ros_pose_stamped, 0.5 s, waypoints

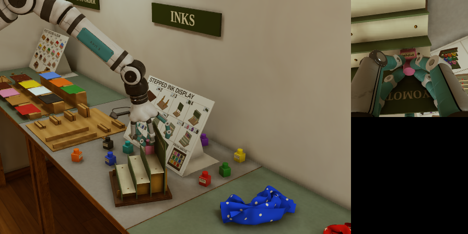R 583 -411 1015, 17 -6 -98, 97 17 16, 54, tips 0 -25 147, 15 -6 146, 10 11 148, -38 53 146, -16 -4 148. Base. Camera -53 -1477 1617, 53 75 -38, 82 -57 0
pose: {position: {x: 0.5828, y: -0.4111, z: 1.0153}, orientation: {x: 0.644, y: 0.759, z: 0.033, w: 0.085}}
gripper: {position: 0.0541}
thumb: {thumb_x: 0.0000, thumb_y: -0.0248, thumb_z: 0.1466}
index: {index_x: 0.0155, index_y: -0.0057, index_z: 0.1462}
middle: {middle_x: 0.0098, middle_y: 0.0115, middle_z: 0.1476}
ring: {ring_x: -0.0384, ring_y: 0.0529, ring_z: 0.1464}
little: {little_x: -0.0156, little_y: -0.0044, little_z: 0.1475}
base: {forward: 0.0000, left: 0.0000, turn_left: 0.000}

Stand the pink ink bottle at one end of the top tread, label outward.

pose: {position: {x: 0.5824, y: -0.4110, z: 1.0148}, orientation: {x: 0.645, y: 0.759, z: 0.033, w: 0.084}}
gripper: {position: 0.0579}
thumb: {thumb_x: 0.0000, thumb_y: -0.0249, thumb_z: 0.1463}
index: {index_x: 0.0214, index_y: -0.0076, index_z: 0.1461}
middle: {middle_x: 0.0137, middle_y: 0.0165, middle_z: 0.1476}
ring: {ring_x: -0.0385, ring_y: 0.0529, ring_z: 0.1463}
little: {little_x: -0.0216, little_y: -0.0063, little_z: 0.1475}
base: {forward: -0.0004, left: 0.0005, turn_left: 0.000}
